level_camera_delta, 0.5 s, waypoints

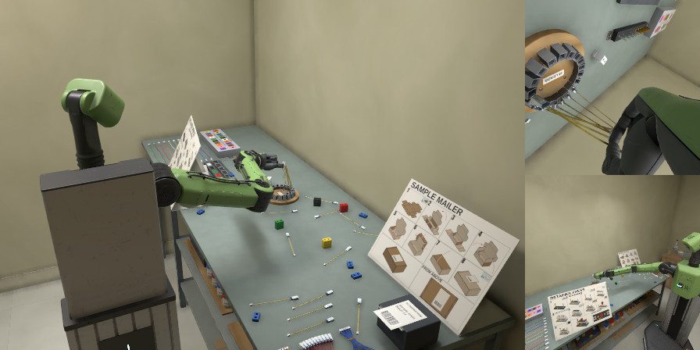R 78 751 1784, 95 18 26, -30 24 92, 0, tips 18 38 106, 19 51 108, 7 43 70, -10 41 62. Base. Camera 913, 0 41 91, 100 1 0

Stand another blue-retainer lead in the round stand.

R498504504501496500501t500501500i500499499m500500501r500500500 B500500501
